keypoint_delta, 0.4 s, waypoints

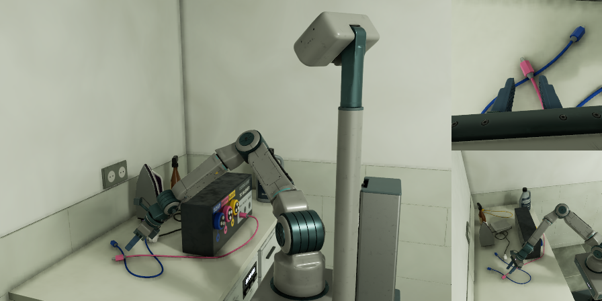R -360 632 1388, -67 74 9, 14 1 99, 36. Base. Camera 698, 0 20 98, 100 2 0

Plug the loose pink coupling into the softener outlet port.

R495508498501500503501500503 B500500500
